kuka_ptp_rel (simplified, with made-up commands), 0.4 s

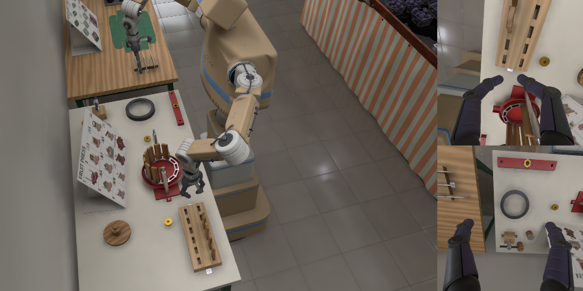R joints 119 45 -128 106 -68 14 57, 380 -349 314, 0 0 -100, 0 100 0, 126, tips 0 -74 146, 0 74 147. L joints 92 64 -124 112 -59 -10 -32, 291 410 169, 0 0 -100, 97 24 0, 24, tips 0 21 146, 0 -20 147. Torso joints 658. Base. Camera 456 1266 1537, -20 -61 -77, -96 29 1

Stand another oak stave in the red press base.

R: PTP_REL {A1 -0.16, A2 -0.07, A3 -0.04, A4 -0.19, A5 0.10, A6 -0.03, A7 -0.10}
L: PTP_REL {A1 -1.53, A2 10.25, A3 0.75, A4 -8.87, A5 1.70, A6 3.80, A7 -29.16}
L: GRIP(24.6)
